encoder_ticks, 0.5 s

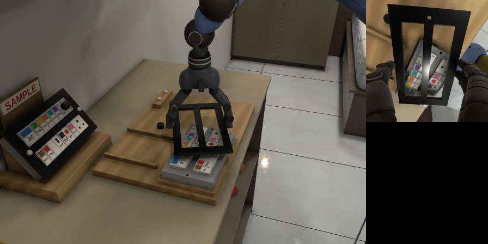R joints 126 21 -116 106 -70 30 -22, 712 -40 113, -2 -2 -100, -97 -24 2, 150, tips 0 -89 176, 15 84 179, -15 83 178. Torso joints 467. Base. Camera 587 876 697, 16 -83 -54, -98 -18 -1
3487,2288,724,3258,1249,2386,1799,150,0,-89,176,15,84,179,-15,83,178,467,0,0,2048

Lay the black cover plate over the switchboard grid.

3466,2239,765,3244,1249,2384,2109,135,0,-71,181,15,71,182,-15,70,181,467,0,0,2048
